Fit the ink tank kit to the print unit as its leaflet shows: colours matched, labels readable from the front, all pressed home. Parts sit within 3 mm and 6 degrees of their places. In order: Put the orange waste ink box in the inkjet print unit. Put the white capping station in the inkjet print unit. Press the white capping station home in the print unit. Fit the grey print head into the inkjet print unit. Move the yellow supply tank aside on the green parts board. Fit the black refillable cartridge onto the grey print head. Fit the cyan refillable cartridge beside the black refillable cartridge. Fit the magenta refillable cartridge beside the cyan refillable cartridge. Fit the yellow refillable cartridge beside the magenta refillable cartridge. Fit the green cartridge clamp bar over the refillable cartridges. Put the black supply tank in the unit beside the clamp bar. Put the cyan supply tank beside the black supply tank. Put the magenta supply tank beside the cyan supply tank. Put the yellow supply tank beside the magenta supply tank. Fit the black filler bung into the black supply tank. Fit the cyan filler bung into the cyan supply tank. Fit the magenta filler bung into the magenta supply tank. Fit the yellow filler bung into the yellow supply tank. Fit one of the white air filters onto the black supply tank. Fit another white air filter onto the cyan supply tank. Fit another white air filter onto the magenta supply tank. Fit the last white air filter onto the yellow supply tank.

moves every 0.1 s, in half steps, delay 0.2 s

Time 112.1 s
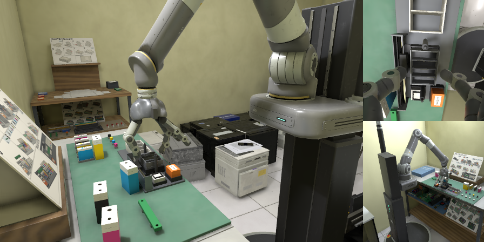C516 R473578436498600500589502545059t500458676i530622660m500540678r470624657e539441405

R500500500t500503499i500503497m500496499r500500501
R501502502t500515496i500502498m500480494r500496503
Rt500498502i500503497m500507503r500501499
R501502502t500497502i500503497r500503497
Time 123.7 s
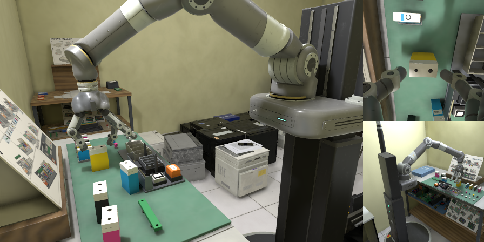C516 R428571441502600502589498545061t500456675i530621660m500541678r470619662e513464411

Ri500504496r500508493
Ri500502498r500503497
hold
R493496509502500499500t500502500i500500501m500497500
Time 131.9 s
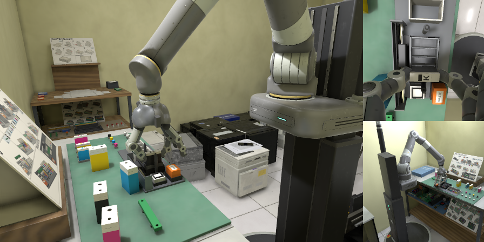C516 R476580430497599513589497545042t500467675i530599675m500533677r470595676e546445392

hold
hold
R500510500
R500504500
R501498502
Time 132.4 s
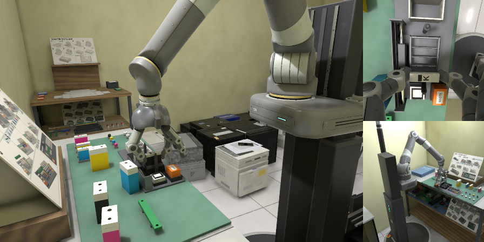C516 R476580430497599514589497545042t500467675i530599675m500533677r470595676e546446392

R501492502
R498492501
hold
R500494500
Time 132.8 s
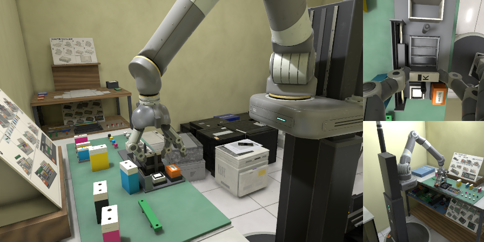C516 R476580430497599513589496545042t500467675i530599675m500533677r470595676e546446392

hold
Rt500527491m500460484
Rt500509498m500485497
Rt500499500m500501500
Rt500498500m500502500
Rt500497499m500502499
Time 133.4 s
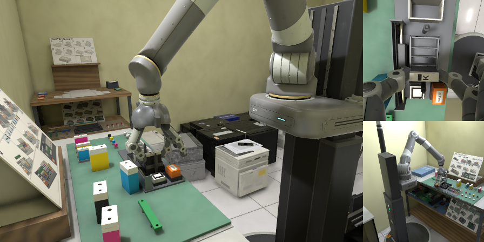C516 R476579430497599513589496545044t500466675i530599675m500533678r470595676e546445392

Rt500496499m500502499
Rt500494500i500513492m500504500r500514493
Ri500519488r500520489
Ri500519487r500522486
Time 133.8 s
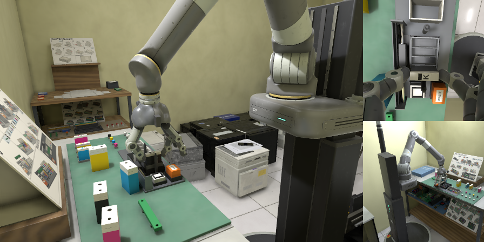C516 R476579430497599513589497545051t500462675i530599675m500537678r470595676e547445392

Ri500511491r500515489
R500498500i500506495r500511492
R500484500i500505496r500507495
R500466500
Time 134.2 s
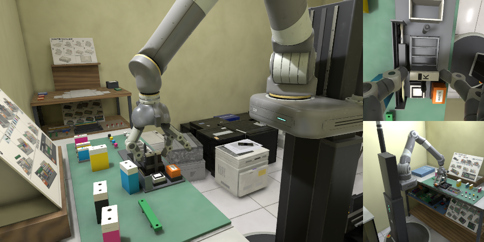C516 R476579430497599513589497545058t500459675i530618663m500540678r470617663e547445392

R497452503i500505496r500501499
R489446504r500501499
R463460515499500498500
R436478529497500497500r500503497
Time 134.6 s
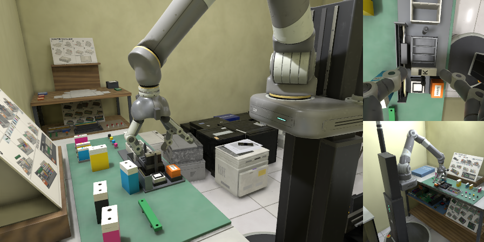C516 R476571431497599513589497545058t500458675i530623659m500540678r470623659e551441394

R410490540495500498500
R394494547495500498500
R387498552493500498500
R386502550493500498500
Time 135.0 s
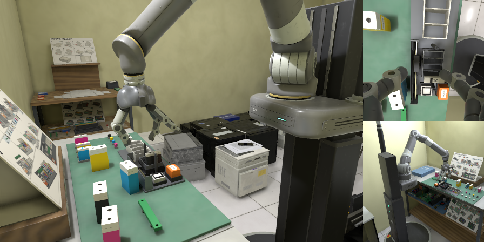C516 R463566436498599511589496545058t500458675i530624657m500540678r470623659e542444397

R387504552494500500500
R386506550494498500500
R392510548492498501500
R397516546492500501500
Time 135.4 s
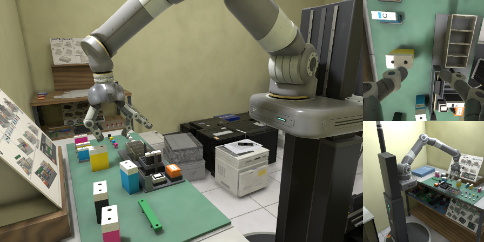C516 R435566448502600507589496545058t500458675i530624657m500540678r470622659e515461411

R412522539
R428526531496500501500
R455530518
R481532507497500503500
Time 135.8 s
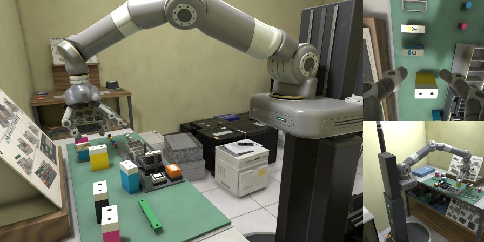C516 R414570458503600503589496545058t500458675i530624657m500540678r470622659e501478426

R497520497
R501506497
hold
hold
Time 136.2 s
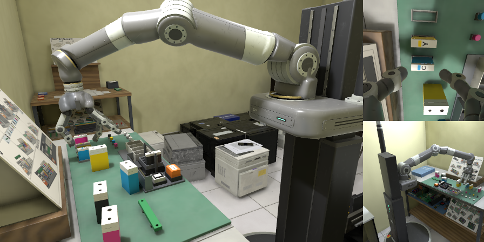C516 R410575459503600501589497545058t500458675i530624657m500540678r470622659e499481428

R499516498
R499532498
R498540501
R500536500
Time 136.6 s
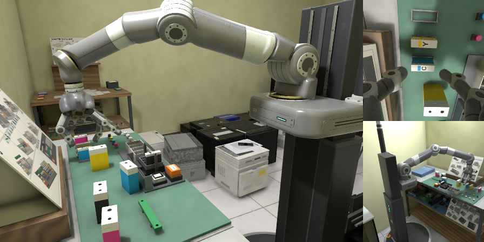C516 R410578459502600501589497545058t500458675i530624657m500540678r470622659e498483428

R500524500
R500514500
hold
hold
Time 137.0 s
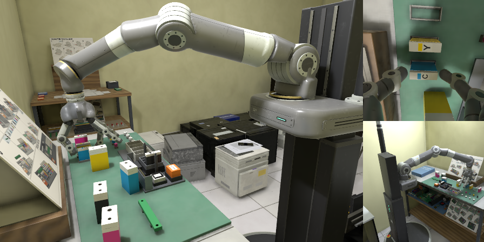C516 R410584459503600501589497545058t500458675i530624657m500540678r470622659e497486428

hold
hold
Rt500504500m500496500r500502498
Rm500495500
Rt500504500m500495500
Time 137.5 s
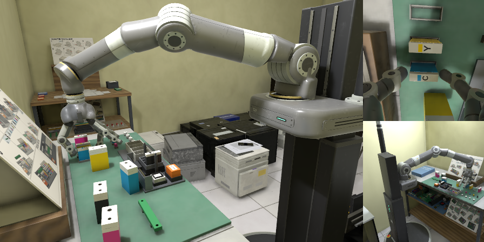C516 R410585459502600501589497545058t500458675i530624657m500540678r470622659e497486428

Rt500504500m500495500r500503497
Rt500504500m500495500
Rt500504500m500495500
Rt500505499i500499501m500490497r500503497
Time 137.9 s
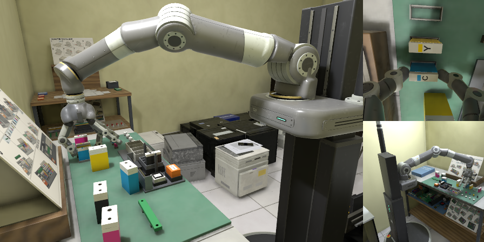C516 R410585459502600501589497545047t500463676i530624657m500534678r470621660e497486428

Rt500519495i500496504m500470490r500500499
Rt500531489i500493506m500454479r500497503
Rt500535486i500491507m500451475r500494504
R500498500t500536486i500491507m500450475r500494504
R500482500i500494504r500493505
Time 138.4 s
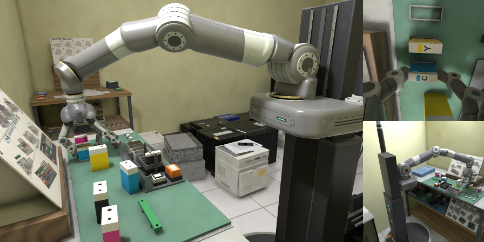C516 R410585459502600501589497545043t500465675i530618663m500531677r470617664e497486428

R504462499i500497502r500492505
R523436492r500492505
R543418483r500493504
R569418472r500493504
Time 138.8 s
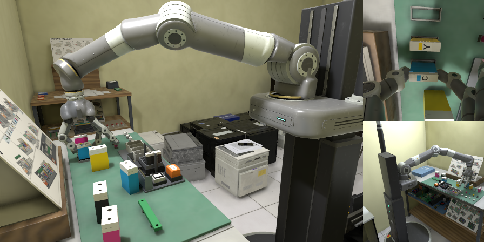C516 R410581459502600501589497545043t500466675i530606671m500531677r470609669e498483428

R594432465
R609450460
R616466456i500502498r500497501
R620482454
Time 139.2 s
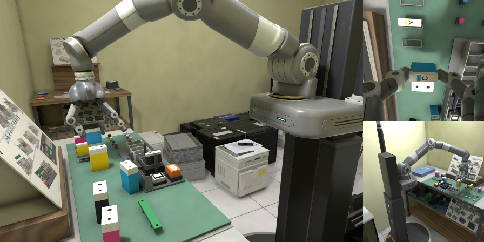C516 R427563453501600501589499545043t500466675i530605672m500531677r470600674e515458415

R622494454
R620508456r500497501
R615522458
R599542462
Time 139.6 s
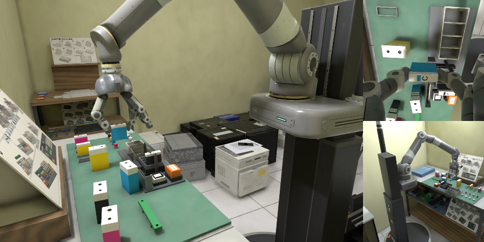C516 R450559444501600501589499545043t500466675i530602674m500531677r470597675e531445409

R579554471
R545550484501502497500
R517538494
R504522499
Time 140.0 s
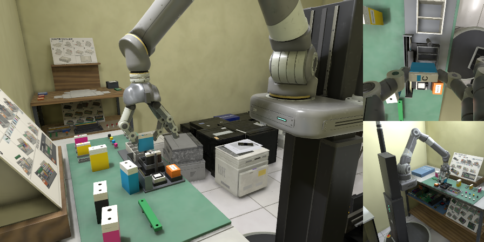C516 R472568436501600501589498545043t500466675i530602674m500531677r470595676e543439405

hold
hold
hold
R500506500500498500500
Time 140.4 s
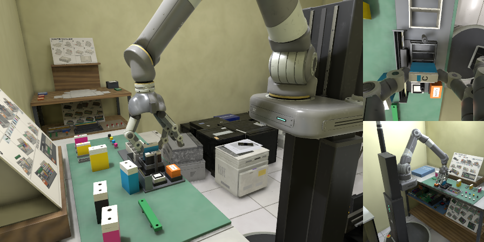C516 R474573435502600502589497545043t500466675i530602674m500531677r470595676e542440403

R500512500
R502510499
R500506500
R500506500
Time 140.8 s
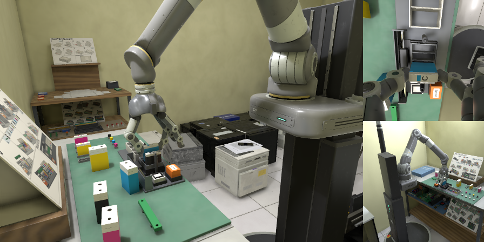C516 R474574435502600502589497545043t500466675i530602674m500531677r470595676e541441403

R500508500
R499508498
R499508498
R500506500
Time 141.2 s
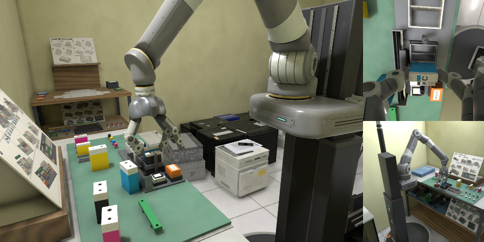C516 R474576435502600502589497545043t500466675i530602674m500531677r470595676e540442402

hold
hold
R500510500
R500516500
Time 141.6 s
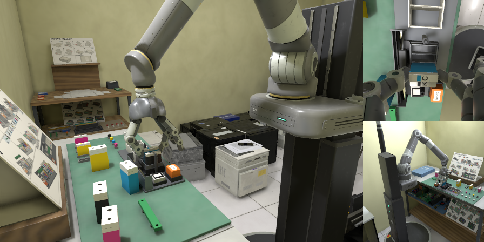C516 R474577435502600502589497545042t500466675i530602674m500532677r470595676e540442402

R500516500
R500514500
R500518500
R502520499
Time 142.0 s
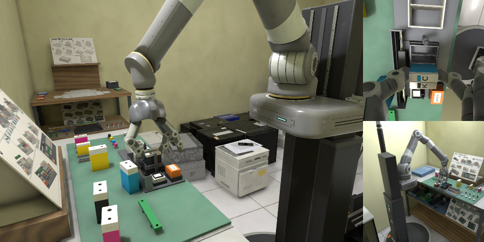C516 R474578435502600502589497545042t500466675i530602674m500532677r470595676e538443402

R502522499
R500518500
hold
hold
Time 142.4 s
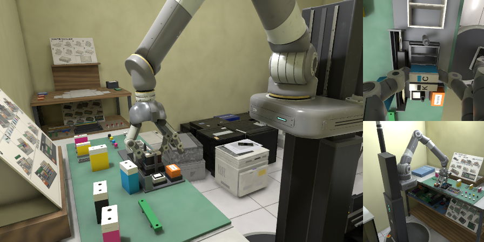C516 R474580435502600501589498545042t500466675i530602674m500532677r470595676e538444402

R502510499
R503504501
R501498502
R500492500
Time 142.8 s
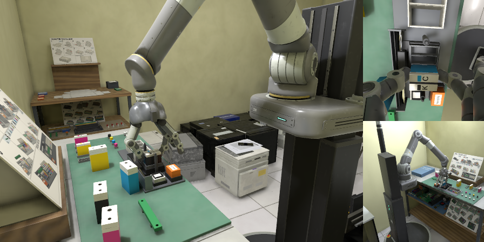C516 R474580435502600501589497545042t500466675i530602674m500532677r470595676e538444402

R500492500
hold
hold
Rt500518495i500503498m500472491
Rt500499500i500501500m500499500
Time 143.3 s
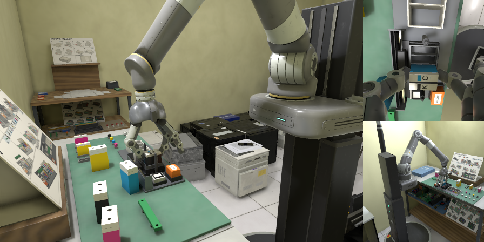C516 R474579435502600502589497545043t500466675i530602674m500532678r470595676e538443402

Rt500499500m500501500
Rt500498500m500502500
Rt500497500m500502500
Rt500494500i500507496m500505499r500508496
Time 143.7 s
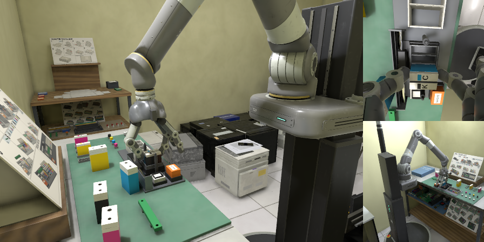C516 R474578435502600502589497545048t500464675i530602674m500535678r470595676e539443402

Rt500494500i500513491m500505499r500517491
Rt500496501i500511492r500517490
Ri500510492m500501500r500516489
Ri500512491r500514490
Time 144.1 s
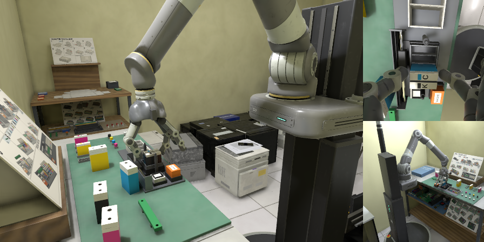C516 R474578435502600502589497545057t500459675i530610669m500539678r470607670e539443402

R500490500i500510492
R500472500r500506495
R499456503i500503497
R493448505r500502498
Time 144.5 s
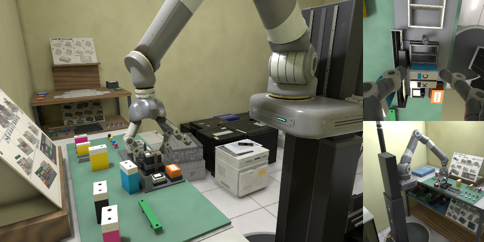C516 R474577435502600502589497545059t500458676i530622659m500540678r470623659e539443402

R473456520503500501500r500504497
R444474540505500502500
R418488558508500504500r500502498
R403496568508500504500
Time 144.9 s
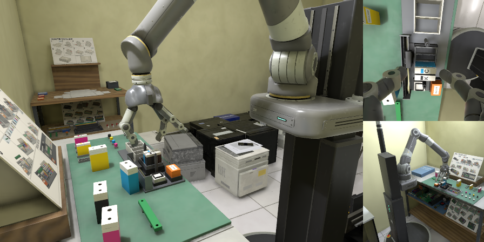C516 R470567438501600503589498545059t500458676i530624657m500540678r470624658e543439404

R396498574510498503500
R395500576510500505500
R395502575509500507500
R395504575509500507500
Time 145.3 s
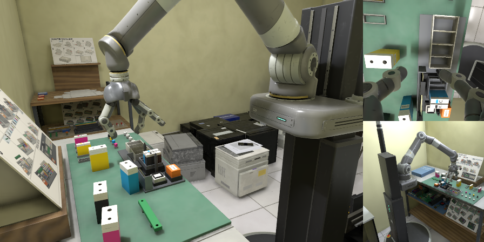C516 R445566456499599511589496545059t500458676i530624657m500540678r470625657e524452408

R393506577509500507500
R393508575509500507500
R395510575509498507500
R398514573509498507500
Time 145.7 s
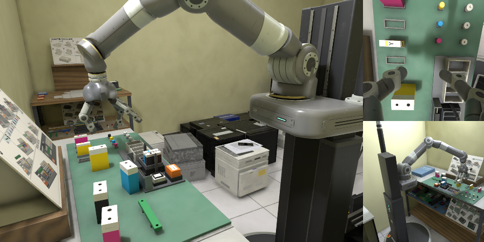C516 R422567472496598517589496545059t500458676i530624657m500540678r470625657e508467419

R405518567509500507500
R418520556507500508500
R428520548505498509500
R447522537505498507500
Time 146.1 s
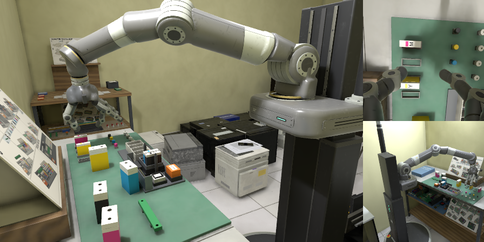C516 R403570486493597523589495545059t500458676i530624657m500540678r470625657e498481431

R464526525
R479518512501500504500
hold
hold
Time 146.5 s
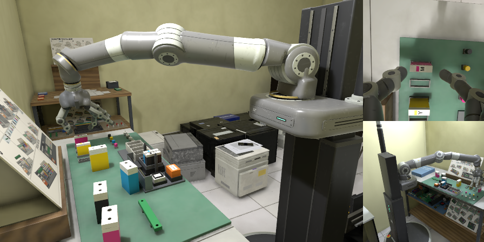C516 R393575493491596526589496545059t500458676i530624657m500540678r470625657e493498446

hold
R499516498
R499532498
R500538500
